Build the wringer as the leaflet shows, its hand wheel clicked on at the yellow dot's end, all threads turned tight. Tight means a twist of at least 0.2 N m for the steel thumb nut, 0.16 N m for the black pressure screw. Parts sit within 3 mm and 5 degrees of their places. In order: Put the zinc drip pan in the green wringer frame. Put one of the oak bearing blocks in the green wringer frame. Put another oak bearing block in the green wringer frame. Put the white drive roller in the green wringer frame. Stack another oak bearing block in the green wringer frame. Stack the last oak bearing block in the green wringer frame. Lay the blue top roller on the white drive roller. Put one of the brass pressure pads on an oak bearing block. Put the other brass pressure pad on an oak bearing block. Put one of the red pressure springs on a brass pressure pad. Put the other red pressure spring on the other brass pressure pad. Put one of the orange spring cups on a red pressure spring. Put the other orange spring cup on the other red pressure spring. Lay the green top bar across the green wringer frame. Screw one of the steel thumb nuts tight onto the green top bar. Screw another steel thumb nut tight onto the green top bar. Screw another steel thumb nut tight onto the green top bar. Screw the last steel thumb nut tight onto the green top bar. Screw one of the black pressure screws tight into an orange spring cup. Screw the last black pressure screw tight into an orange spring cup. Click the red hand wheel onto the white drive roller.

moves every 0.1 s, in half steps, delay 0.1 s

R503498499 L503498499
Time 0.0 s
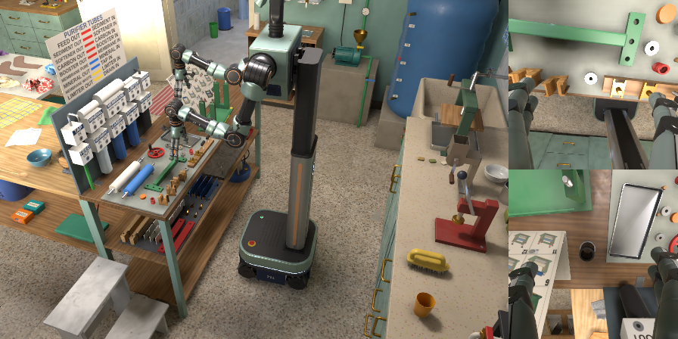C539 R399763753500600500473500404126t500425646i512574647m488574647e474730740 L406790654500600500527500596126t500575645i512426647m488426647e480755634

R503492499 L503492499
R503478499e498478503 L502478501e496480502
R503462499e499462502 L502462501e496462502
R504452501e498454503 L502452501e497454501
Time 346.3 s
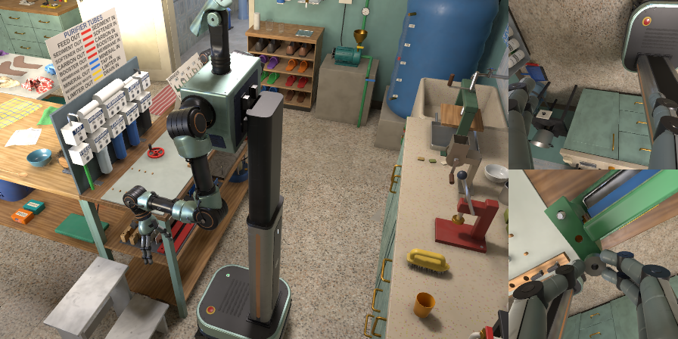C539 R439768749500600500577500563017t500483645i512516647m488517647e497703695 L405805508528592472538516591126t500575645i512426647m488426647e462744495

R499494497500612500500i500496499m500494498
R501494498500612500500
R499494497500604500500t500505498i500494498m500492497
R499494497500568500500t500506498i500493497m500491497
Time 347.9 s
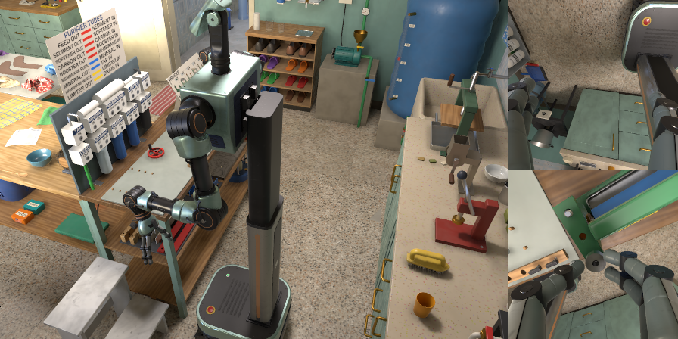C539 R438765749500600500555500583022t500481645i512520647m488521647e498702696 L405806508528592472538516591126t500575645i512426647m488426647e462744495

R503498495500386500500
R505498496500384500500
R504498498500386500500
R503496499500386500500
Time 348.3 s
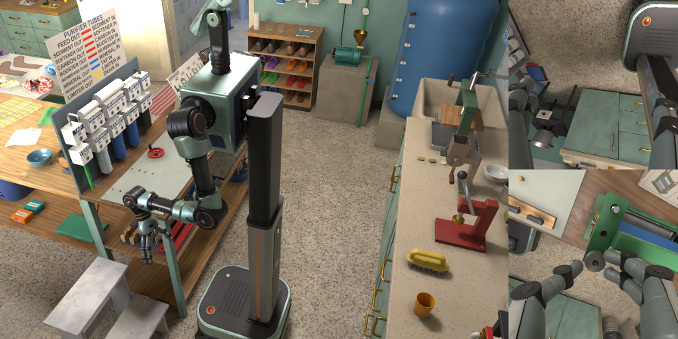C539 R439765748500600500474500596023t500480645i512520647m488520646e499702696 L405806508528592472538516591126t500575645i512426647m488426647e462744495

R503496499500386500500
R503496499500384500500t500502500i500497499m500499500
R503498499500384500500t500511497i500490497m500492498
R501498498500384500500t500502499i500497499m500499500
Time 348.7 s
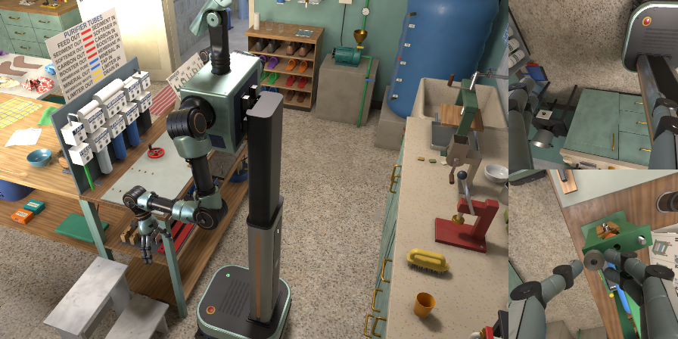C539 R439765749500600500410500544023t500480645i512520647m488520646e499701696 L405806508528592472538516591126t500575645i512426647m488426647e462744495

R501498498500386500500t500511496i500490497m500491497
R501496498500386500500t500497501i500502501m500501501
R501496498500384500500t500497502
R501496498500384500500m500503502
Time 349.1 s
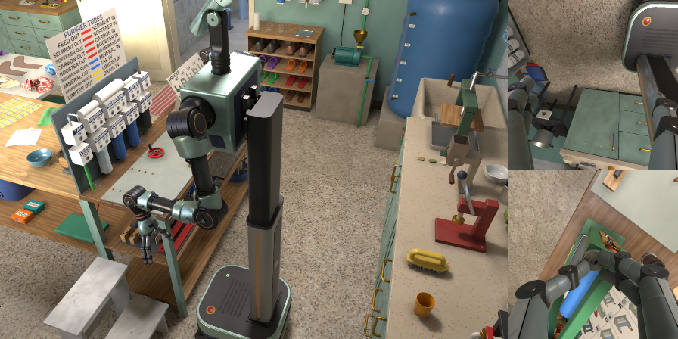C539 R439765749500600500408500461007t500488643i512512645m488513645e498702696 L405806508528592472538516591126t500575645i512426647m488426647e462744495

R501498498500388500500
R500498500500388500500
R498500499502384501500
R499504497502382501500
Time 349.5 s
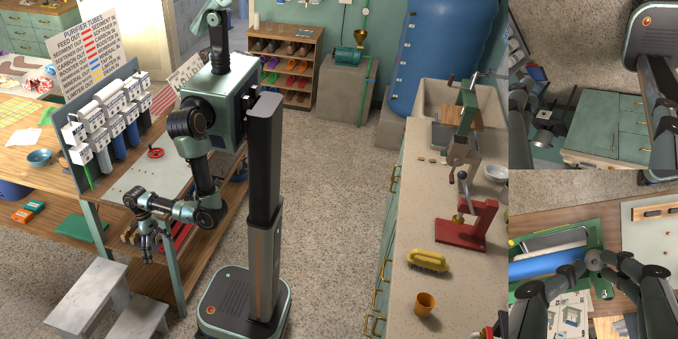C539 R439765749500600500469500405016t500483646i512516646m488516647e498702696 L405806508528592472538516591126t500575645i512426647m488426647e462744495

R501506496500386500500
R501508496500390500500
R501506498500464500500
R501504498500552500500
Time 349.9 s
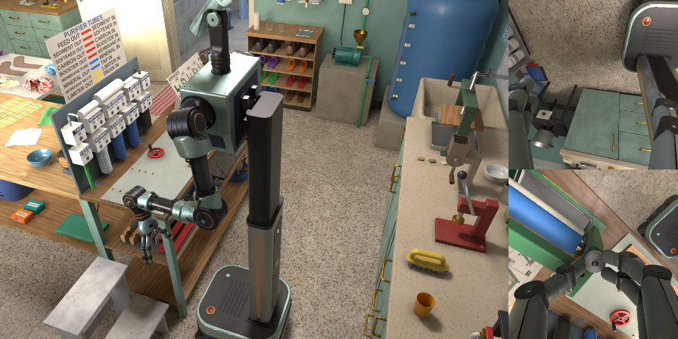C539 R439766749500600500551500414017t500483646i512517647m488516647e497703695 L405806507528592472538516591126t500575645i512426647m488426647e462744495

R501502498500602500500
R503502499500614500500i500498500
R504502498500618500500m500499500
R502502497500618500500
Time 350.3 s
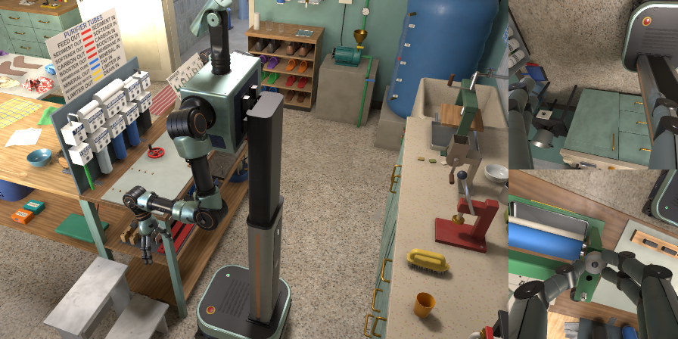C539 R439767749500600500496500400018t500482646i512517647m488517647e497703695 L405806507528592472538516591126t500575645i512426647m488426647e462744495

R502502497500618500500i500498500
R502502497500616500500t500501499i500498500
R502502497502616501500
R502502497502620501500t500502499
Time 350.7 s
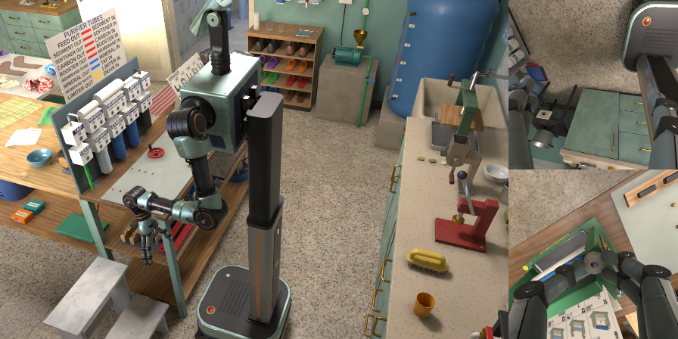C539 R439767749500600500423500436018t500482646i512517647m488517647e497703695 L405806507528592472538516591126t500575645i512426647m488426647e462744495

R502500497500616500500
R502500497500618500500
R502502497500616500500m500499499
R501502496500618500500t500503499
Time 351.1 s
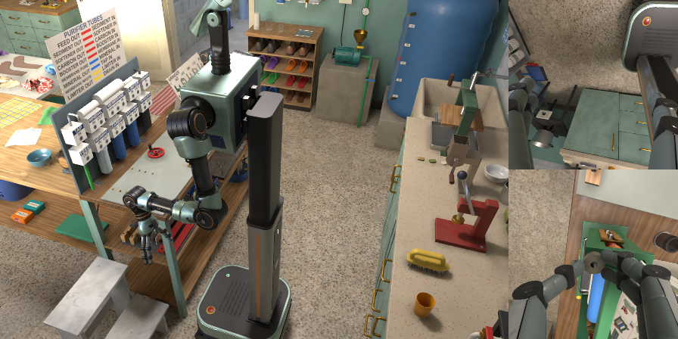C539 R439767749500600500401500517018t500481645i512516647m488516647e498703695 L405806508528592472538516591126t500575645i512426647m488426647e462744495

R501500496500616500500
R501500496500618500500m500499500
R501500496500616500500t500504500
R501500496500614500500t500503499i500497499
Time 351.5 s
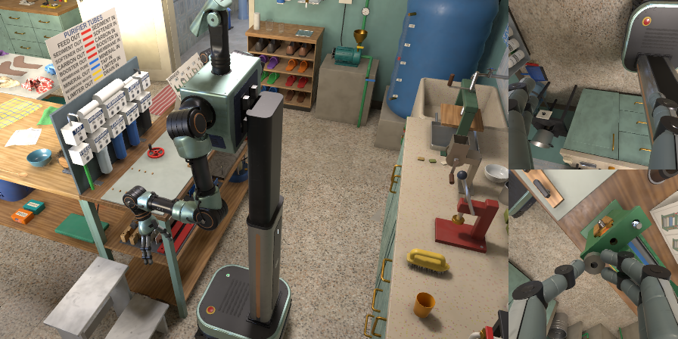C539 R439767749500600500449500586018t500482645i512516647m488517646e498703695 L405806508528592472538516591126t500575645i512426647m488426647e462744495

R499502494502618501500t500506498i500495498m500496498
R499502497502618501500t500507497i500494498m500494498
R499500497499616502500t500505498m500495498
R498500499499618502500t500506498i500494498
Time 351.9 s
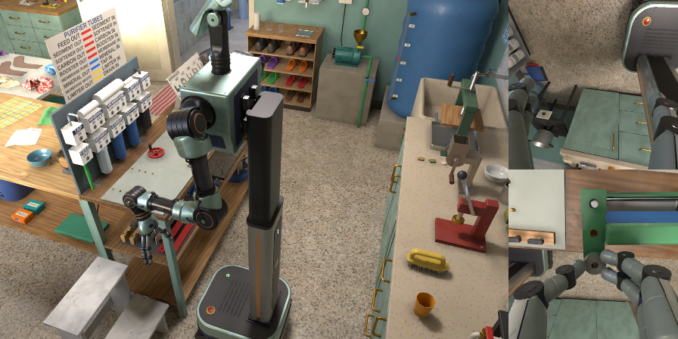C539 R439767748500600501530499595016t500483645i512516646m488516646e498703695 L405806508528592472538516591126t500575645i512426647m488426647e462744495

R498500499500616500500t500507497i500493498m500494498
R499500497500614500500
R498500499500616500500
R498500499500616500500t500508498i500492498m500493498
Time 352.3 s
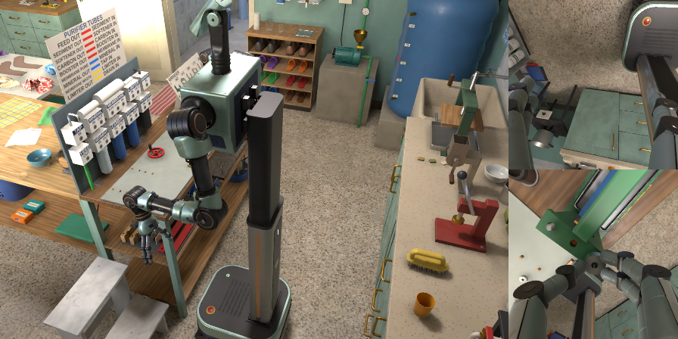C539 R439767749500600500592500539016t500483645i512516646m488516646e497703695 L405806508528592472538516591126t500575645i512426647m488426647e462744495

R500500500500614500500t500509497i500491497m500492497
R501500498500592500500
R499500497500544500500t500508497
Rt500504499i500495499m500496499
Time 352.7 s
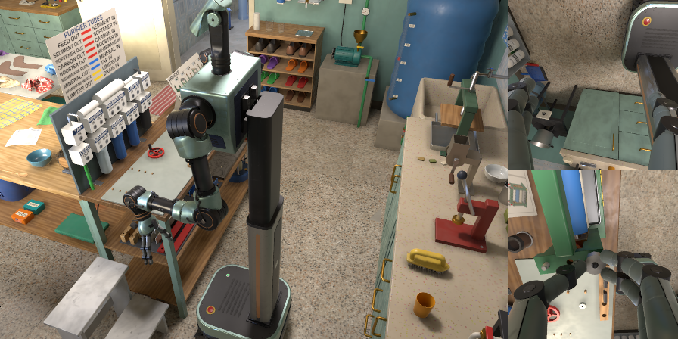C539 R439767749500600500593500462015t500484645i512516646m488516646e497704695 L405806508528592472538516591126t500575645i512426647m488426647e462744495

Rt500503499m500497499
hold
R499498497502474501500t500502499i500497499m500498499
R499494497502426501500t500501500i500499500m500499500
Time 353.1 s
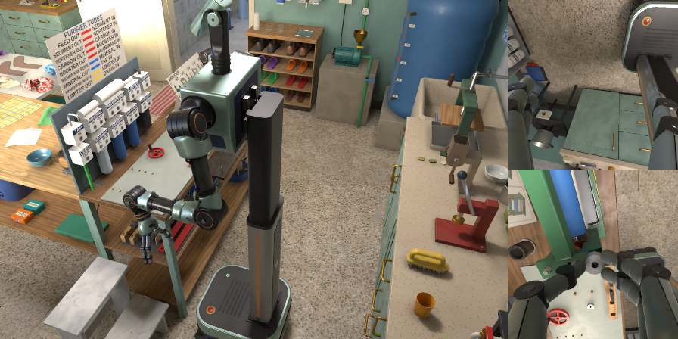C539 R439767749501600500591499458016t500483645i512516647m488516646e496704695 L405806508528592472538516591126t500575645i512426647m488426647e462744495

R499490494500394500500t500499500i500501500m500501500
R499488494500386500500t500498500i500502500m500502500
R501490496500384500500
R503494495500386500500t500498500i500502500
